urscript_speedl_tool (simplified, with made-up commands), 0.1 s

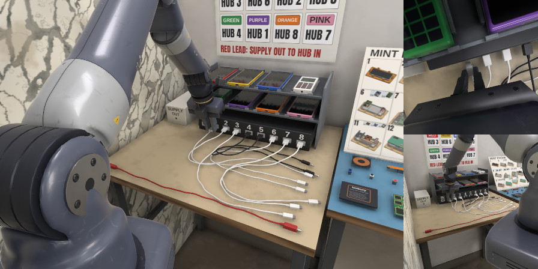R 4 434 822, 15 95 26, 87 -1 -49, 15. Base. Camera 471, -3 49 87, 100 7 0

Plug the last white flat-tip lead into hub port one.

speedl(in_tool([0.015, 0.003, 0.006, 0.00, 0.00, 0.00]), a=5)
rq_move(255)
set_base([0.000, 0.000, 0.00])
